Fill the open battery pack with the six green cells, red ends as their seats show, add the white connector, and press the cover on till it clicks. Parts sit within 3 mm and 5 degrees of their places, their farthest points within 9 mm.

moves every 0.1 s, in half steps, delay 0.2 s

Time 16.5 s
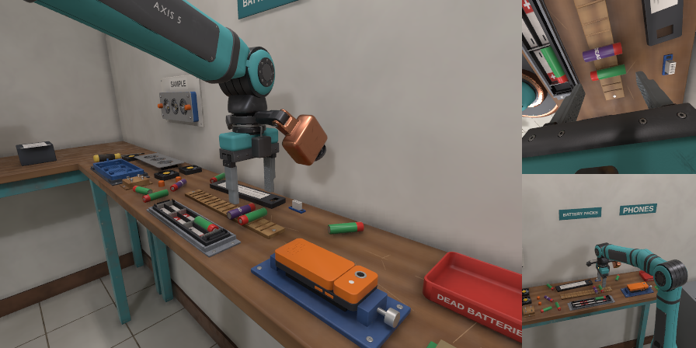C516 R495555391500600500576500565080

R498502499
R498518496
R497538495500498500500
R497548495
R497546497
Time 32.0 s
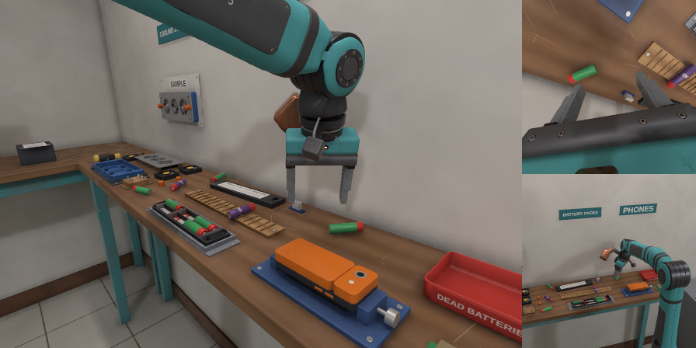C516 R530553376500596527400499502080

R537520495
R516508497
hold
R500498500
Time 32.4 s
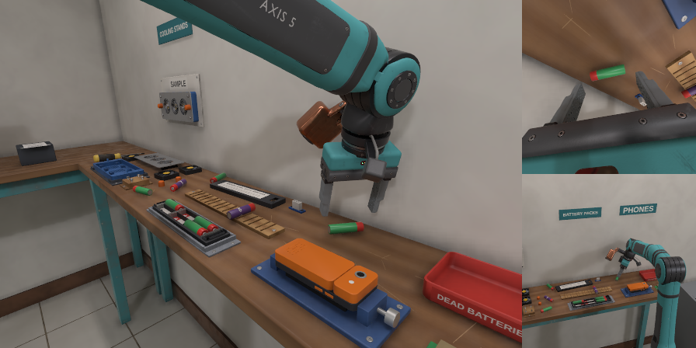C516 R539557375496595531401500489080

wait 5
R497496501
hold
hold
R498498499
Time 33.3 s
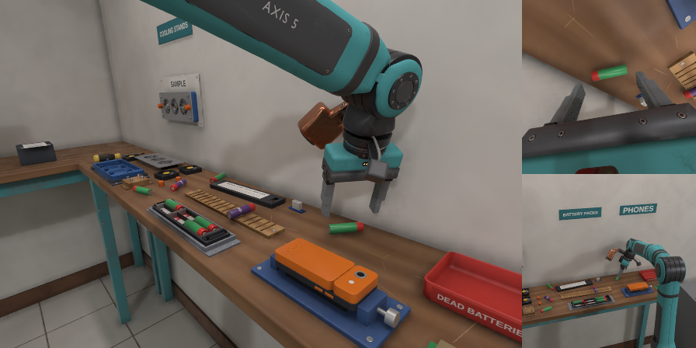C516 R539557376497595531401500489080

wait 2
R498518504500498500500
R498536510
R497548514
R496546514
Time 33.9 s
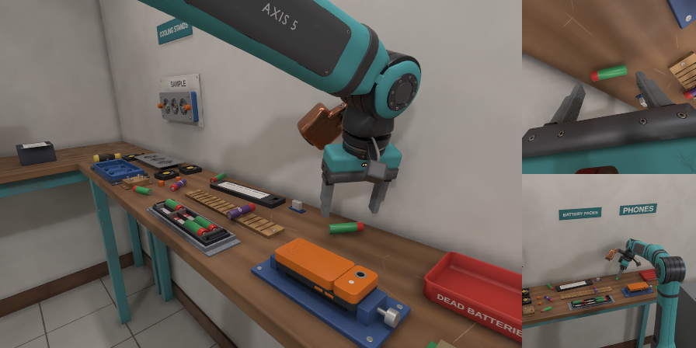C516 R539560376497595531401500489080

R496532509
hold
hold
hold
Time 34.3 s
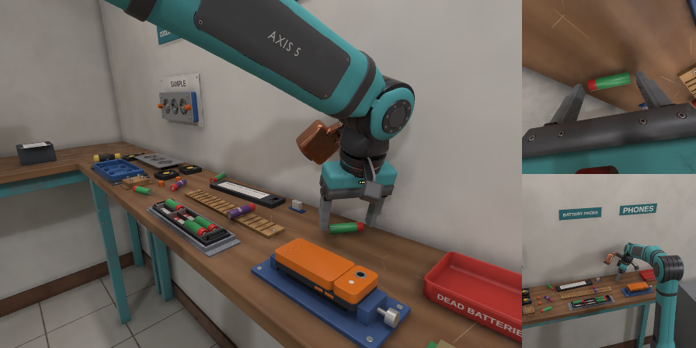C516 R539566378496595531401500489080

hold
R498496499500500500460
R498496499500500500460
R498498499500500500460
R500498500500500500460
R500498500500500500490
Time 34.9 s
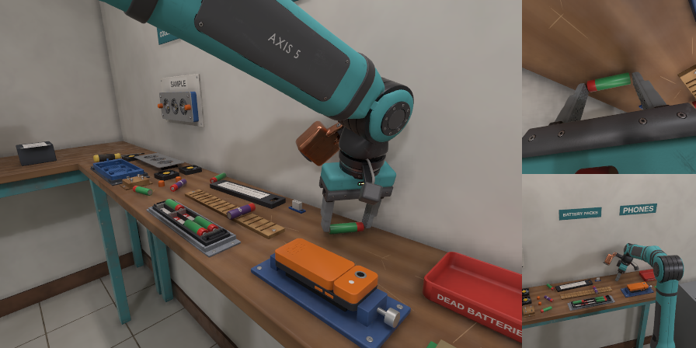C516 R539566378496595531401500489064

R500498500500500500490
R499498497500500500490
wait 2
R498498499
hold
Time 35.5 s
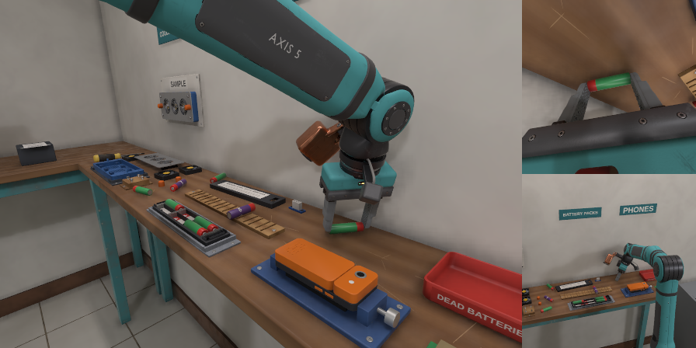C516 R539566378496595531401500489064

hold
R499478493500494500500
R497456486498486499500
R485428479494460498500
R466414478491434496500
R430424492488412494500
R397446507487400494500
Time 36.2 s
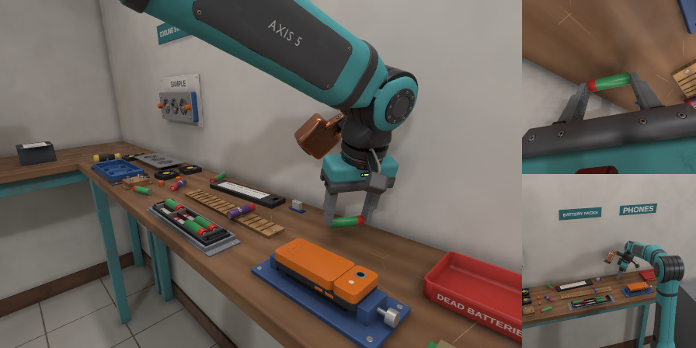C516 R537557376492596527404501471064

R368470526488396493500
R354486534489396491500
R347494540490396490500
R345498542491396489500
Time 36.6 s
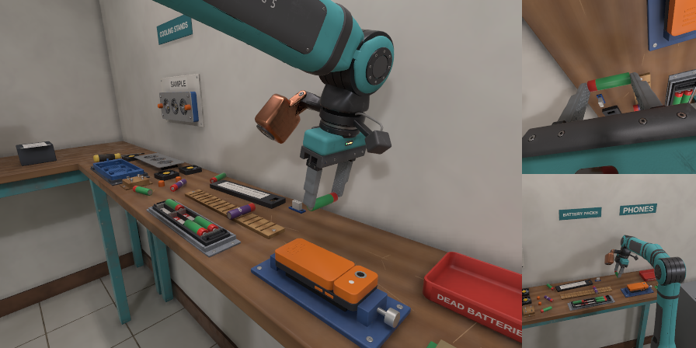C516 R519551379485598514435501424064

R344500542495398487500
R346500543496398486500
R346500543500398486500
R351504546502396486500
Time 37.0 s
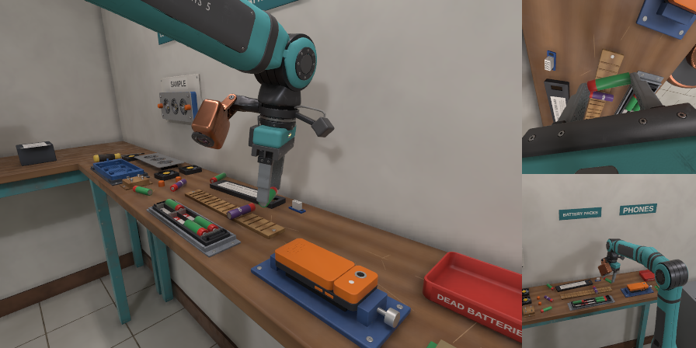C516 R497551385488599503481500402064

R356514544503400488500
R368522542505406489500
R395528532505422491500
R424526523504442493500
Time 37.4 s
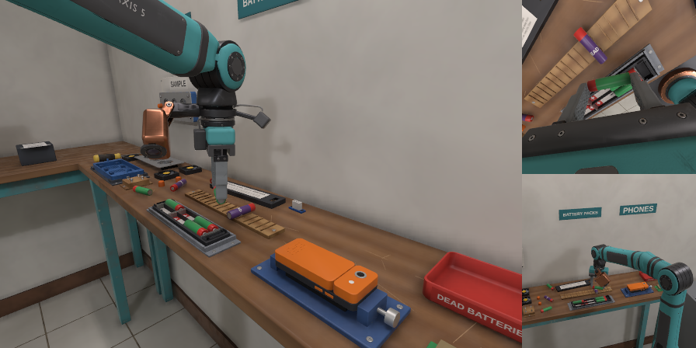C516 R470553393497600498544500410064

R456518512502466497500
R479508504
hold
hold
